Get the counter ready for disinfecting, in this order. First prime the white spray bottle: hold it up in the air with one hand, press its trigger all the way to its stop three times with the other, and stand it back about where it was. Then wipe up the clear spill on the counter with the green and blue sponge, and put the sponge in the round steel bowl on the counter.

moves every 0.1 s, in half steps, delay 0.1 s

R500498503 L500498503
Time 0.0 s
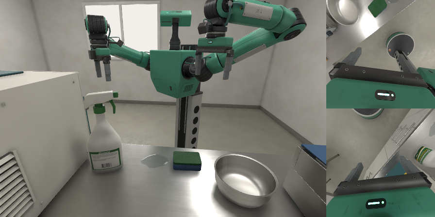C521 R431530429500600500561500421110e404490517 L543521393500600500439500579110e629474430

R503498502502506497500 L494498501
R509496502506514492500 L484496498500502500496
R518494499511526483500 L466494492500506500500
R528492496513540473496 L448492483500508500496
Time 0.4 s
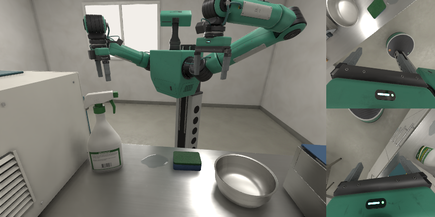C521 R433530429504600503554500416110e404491516 L540521392500600501440500580106e627473428

R532490494514550468500 L433490476500508500500
R533488493514552465500 L424488474499510502496e428464455
R534486491508552463500 L421488475499512502500
R534484491504552462497 L421488475497512500496
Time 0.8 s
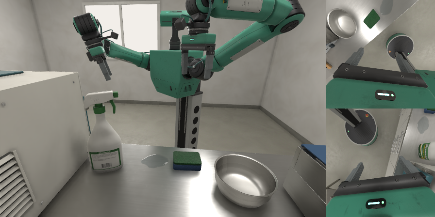C521 R440528426531595506519500402106e405495513 L525519386500600501446500584098e615467418

R534484488502552461500 L421488475499510502500
R534486486499552462500 L421488475499510502496
R533484483494552462500e465530536 L421488472499512502500
R532482482488552463497e463528545 L419486474499512502496e417486467
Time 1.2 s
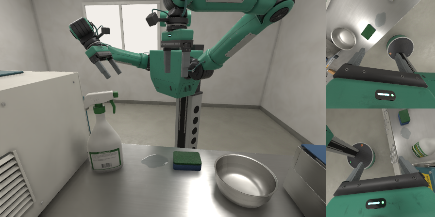C521 R447525423557582488479500402103e400502517 L507517380501600500454500589090e597460412

R529482482485552463500 L421486475499510502500e420498464
R527482481481552465500 L422488473499510502496e420508459
R524482478479554469500 L422488473499512502500e420514459
R521482479476554472497 L422490473499512502496e419520461
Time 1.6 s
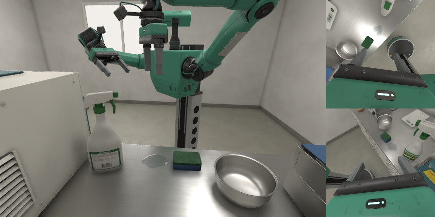C521 R454522417564561454442500419100e391507528 L488515374500600501461500592082e580458404

R520482480474550475500 L427490474499510502500e419514471
R518482483473546479500 L431490478500508500500e422516473
R517484485475542483500 L441488482499508502496e431516478
R513488490481530488500e545362514 L460492487499506502500e451514485
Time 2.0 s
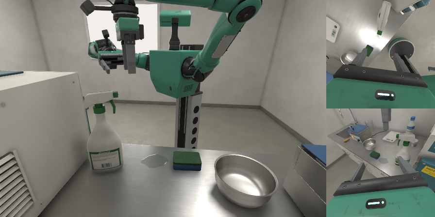C521 R457518412550539422416500446097e388501538 L472513368501600501469499595074e563462397

R522494501489512491500e570356501 L478494493499504502500e466514489
R525498504493506492497e608342487 L481496495e473514489
R503494500491514496497e626356481 L481496495499502502500e472512491
R492490497490518497500 L481496495498504499500
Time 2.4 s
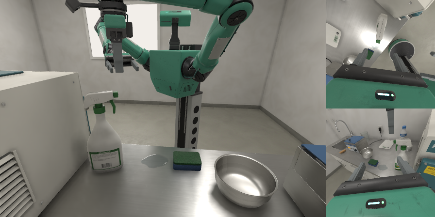C521 R461517411543528414410501456094e406466538 L466513366500600501471499596074e556464395

R492490497490518497500 L480494497
R496494499491516496500 L477496497500502500500
R505492496486522495500 L468494493499504502497
R513486490475534493500e611462451 L454492485499506502500
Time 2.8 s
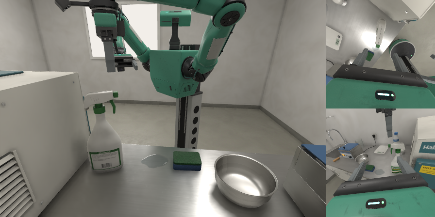C521 R459516410531520407405501469094e425450535 L461512364500600500474500596074e550465395

R511484489471540495500e589482450 L452490483500508500497
R505488494477534497500e542502462 L463494489500506500500
R500494500486522499500e512510474 L475496496e468514496
R500496503 L489496501e485514493
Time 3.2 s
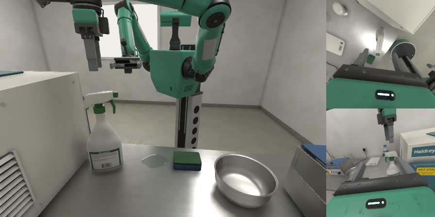C521 R461513407505501400400500495094e443445525 L451511360500600501478499598070e537467395

R503496502498502499500
hold
L502496504
hold
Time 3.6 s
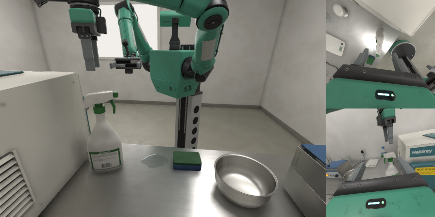C521 R462513407504500400400500496094e444445525 L451511360500600500478500598070e537467395

R499500504
R500498507 L498496506
L500496507
hold
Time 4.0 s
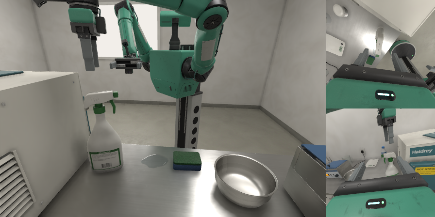C521 R461513408504500400400500496094e444445525 L450511360500600500478500598070e537467395

hold
hold
L500508503500500500497
L500524503
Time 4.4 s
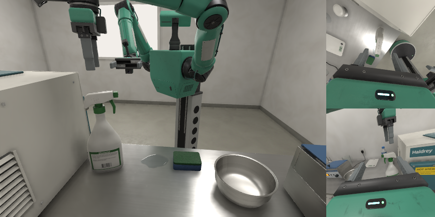C521 R462513408504500400400500496094e444445525 L451511360500600500478500598070e537467395

L500544500498500499492
L501558498500500500486
L501560498
L501554498500500500495
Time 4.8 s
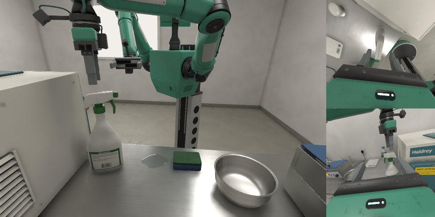C521 R462513408504500400400500496094e444445525 L451522360500600501478500598053e538470393

L502544501
L499536504
L499528504
L499520504
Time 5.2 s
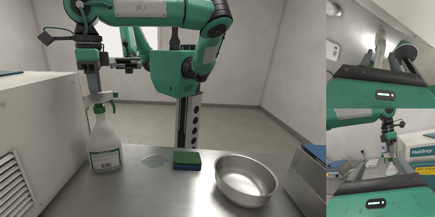C521 R462513408504500400400500496094e444445525 L451532359500600500478500598048e539474390

L500510503
L502502504499500502497
L502498504
L502496504500500500460
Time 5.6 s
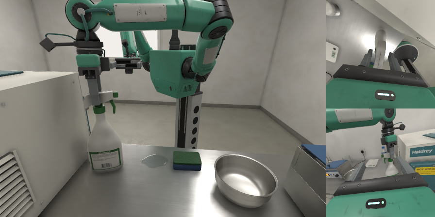C521 R462513408504500400400500496094e444445525 L451534359500600500478500598045e540475390

L500496503500500500460
L500498503500500500475
hold
hold
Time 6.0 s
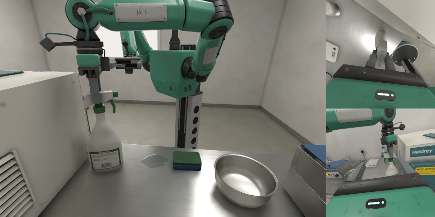C521 R462513408504500400400500496094e444445525 L451534359500600500478500598024e540475390

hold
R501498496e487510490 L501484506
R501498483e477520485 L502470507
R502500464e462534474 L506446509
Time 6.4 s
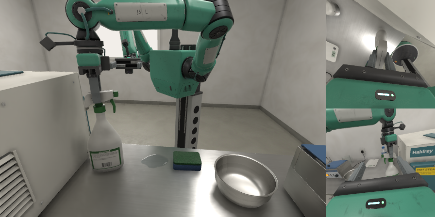C521 R462513406504500400400500496094e443445525 L451533359500600501478499598024e540474390

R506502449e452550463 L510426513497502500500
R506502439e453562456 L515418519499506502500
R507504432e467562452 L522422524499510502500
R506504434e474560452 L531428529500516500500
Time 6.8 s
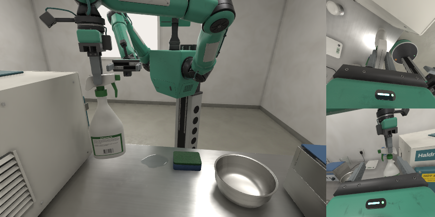C521 R462514393504500400400500496094e434455518 L453519362500600500481500598021e542470392

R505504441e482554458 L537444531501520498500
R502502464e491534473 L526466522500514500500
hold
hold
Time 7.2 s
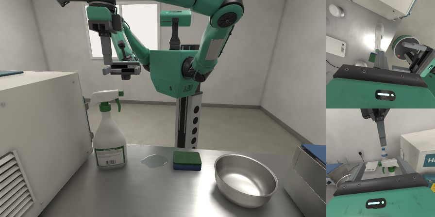C521 R463515382504500400400500496094e431464510 L460508366499600500492500600000e548466394

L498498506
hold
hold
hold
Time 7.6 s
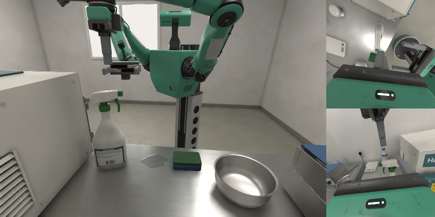C521 R463515382504500400400500496094e431464510 L459508367500600500492500600000e548465394

hold
L499498504500500500540
L499498504500500500540
L502498504500500500540
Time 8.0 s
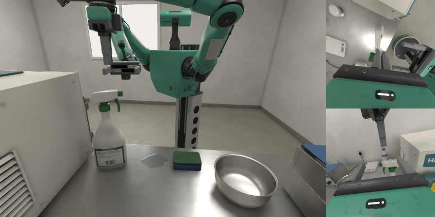C521 R463515382504500400400500496094e431464510 L459509367500600500492500600016e548465394

L502496504500500500540
L500496503500500500539
hold
hold
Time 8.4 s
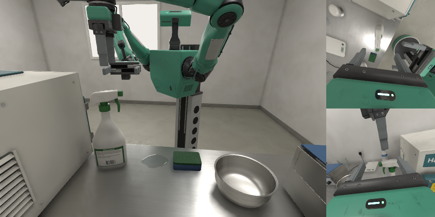C521 R463515382504500400400500496094e431464510 L459508367500600500492500600085e548465394

hold
hold
hold
L504498505
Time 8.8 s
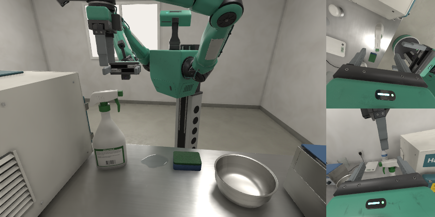C521 R463515382504500400400500496094e431464510 L459508367500600500492500600085e548465394

hold
hold
hold
R499498517 L494508498500498500495
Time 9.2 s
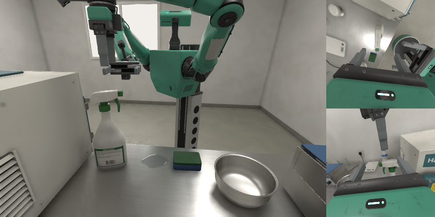C521 R463515382504500400400500496094e431464510 L460508367500600500492500600085e549465394

R498498532 L488524493500494500482
R497496553 L479542489498490499500
R497496566 L475554483498488499488
R498496559 L481562488
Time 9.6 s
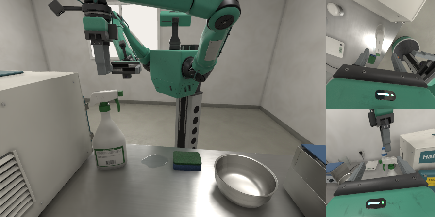C521 R462515391504500400400500496094e429462514 L456516364500600500487500599057e546467393

R498496539 L491564496499496502495
R501498518 L500556500
R502498507 L502542501500500500497
L500532503500500500500
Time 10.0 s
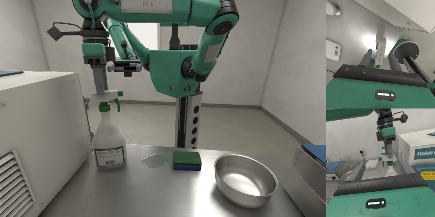C521 R462515397504500400400500496094e426459519 L454529362500600500484500599046e544472391

L499526504
L501512506
L502500504
hold
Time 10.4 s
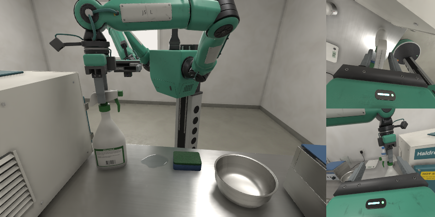C521 R462515397504500400400500496094e426459519 L454534363500600500484500599046e544473390

hold
L500498503
hold
hold
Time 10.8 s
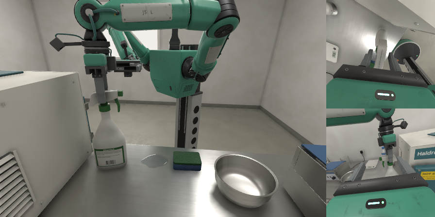C521 R462515397504500400400500496094e426459519 L454534363500600500484500599046e544473390

L500498503
hold
hold
L500498503500500500460
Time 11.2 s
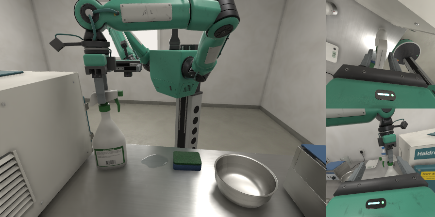C521 R462515397504500400400500496094e426459519 L454534362500600500484500599046e544473389

L500496503500500500460
L500496503500500500468
hold
hold
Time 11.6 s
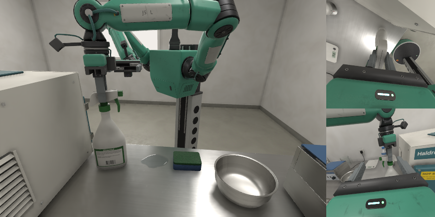C521 R462515397504500400400500496094e426459519 L454534362500600500484500599024e544474389

hold
hold
hold
hold
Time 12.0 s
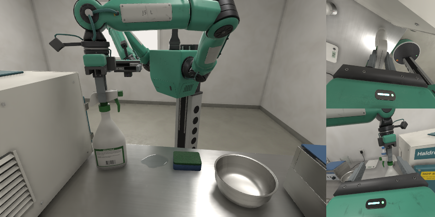C521 R462515397504500400400500496094e426459519 L454534362500600501484499599024e544474389

L501494506
hold
L500494503
hold
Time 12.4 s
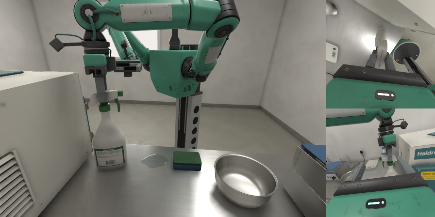C521 R462515397504500400400500496094e426459519 L454534362500600500484500599024e544473389

hold
R501498498 L501482506
R502498491e506506489 L504468505
R502496481e509508482 L505448506
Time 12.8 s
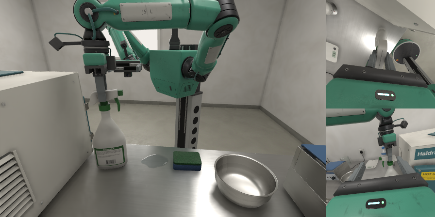C521 R462515396504500400400500496094e426459519 L454533362500600500484500599024e544473390

R505496471e508514476 L507430510499502502500
R505498461e509522469 L512422514499504502500
R505498454e511524466 L515424517499506502500
R503496457e510524467 L519426517499510502500
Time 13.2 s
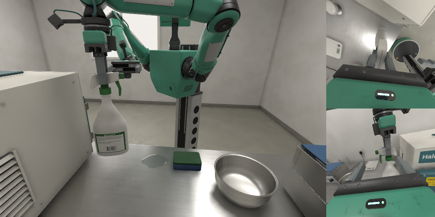C521 R462515388504500400400500496094e429461514 L456519364500600500486500599024e545469392

R503498467e508522473 L524430521499514502500
R503498480e500522480 L523446520499512502500
R503496490e491522486 L516464515500508500500
R498496496e490516493 L508480509500506500500
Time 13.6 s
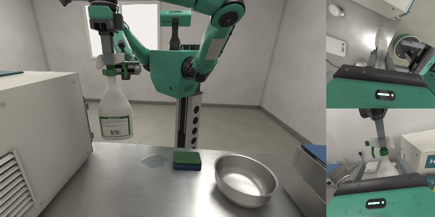C521 R463515380504500400400500496094e430465509 L461507367500600500494500600024e549465394

Re495510496 L501490506
hold
hold
hold
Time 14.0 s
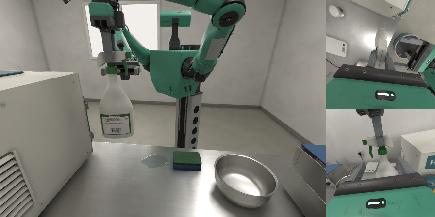C521 R463515379504500400400500496094e430467509 L461507367500600500496500600024e550465395

hold
R502496507
L501494506
hold
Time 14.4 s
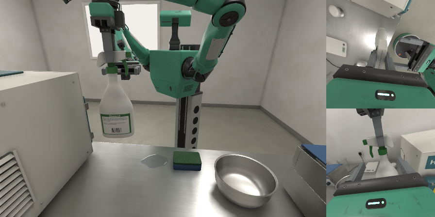C521 R463515380504500400400500496094e430466509 L461507367500600500496500600024e550465395

hold
hold
R501498496
R502498481
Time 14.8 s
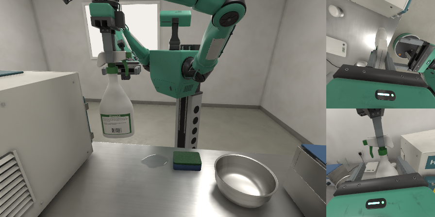C521 R463515380504500400400500496094e430466509 L461507367500600500496500600024e550465395

R502496464e493538472
R502496451500500500497e493548467
R501498450
R503496457e504540468 L501492506
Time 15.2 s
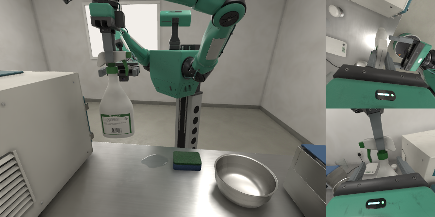C521 R463515370504501400400500496091e429472504 L461507367500600500496500600024e550465395

R503496470e502536474
R500496480e506524482
Re507514488
R502496501
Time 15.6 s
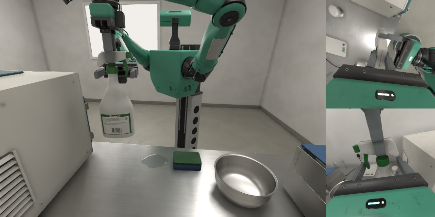C521 R463515363504501400400500496091e431478499 L461507367500600500496500600024e550465395

hold
R501498506498500499460
R501498506498500499460
R501496506499500502460
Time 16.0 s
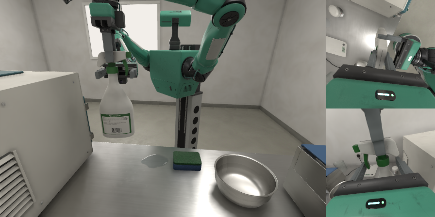C521 R463515363504500400400500496075e431479499 L461507367500600500496500600024e550465395

R498494503499500502474
hold
hold
hold
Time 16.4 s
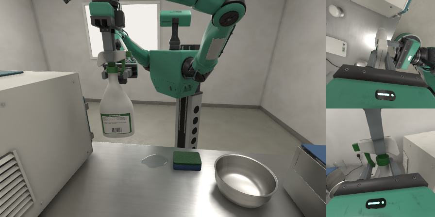C521 R463515362504500400400500496049e431479499 L461506367500600500496500600024e550465395

R501494506
R501494506500500500533
hold
hold
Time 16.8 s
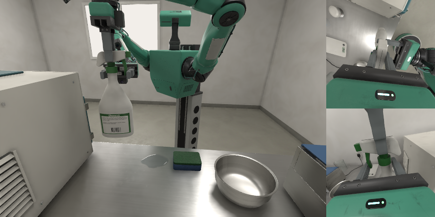C521 R464515363505500400400500495072e431479499 L461506367499600500496500600024e550465395

hold
R502498504500500500460
R502498504500500500460
R499498504498500499468
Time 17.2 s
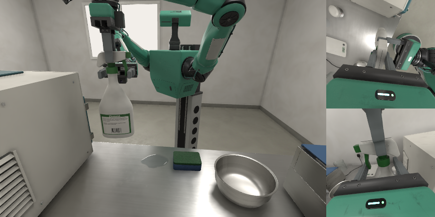C521 R464515363505500400400500495061e431478499 L461507367499600500496500600024e550465395

hold
hold
hold
R501494506500500500532
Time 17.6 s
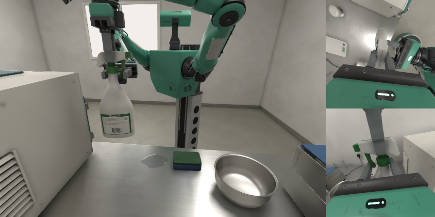C521 R463515362505500400400500495050e431479499 L461507367500600500496500600024e550465395

hold
hold
hold
hold
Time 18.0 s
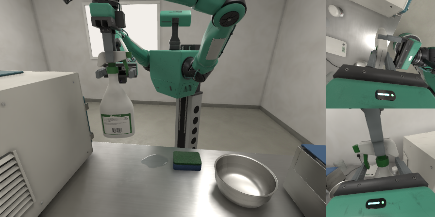C521 R463514363505500400400500495082e431479499 L462507367500600500496500600024e550465395

R502498504500500500460
R502498504500500500460
R499496504500502500470
hold
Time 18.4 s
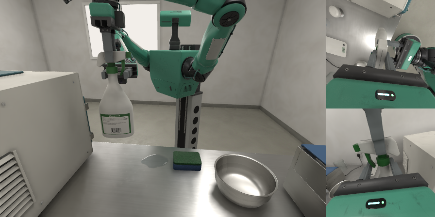C521 R463515363505500400400499495050e431479499 L461506367500600500496500600024e550465395

hold
R499496504498500499500
hold
hold
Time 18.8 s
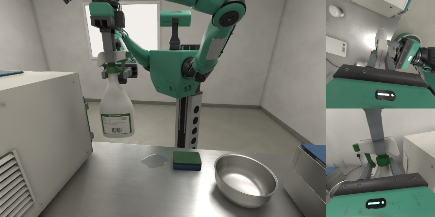C521 R463515363504500400400499496049e431479499 L461506367500600500496500600024e550465395

hold
R501494506500500500538
hold
hold
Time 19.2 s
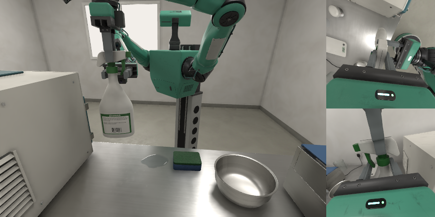C521 R464515363505500400400499495063e431479499 L461506367499600500496500600024e550465395

hold
hold
R502498504
hold
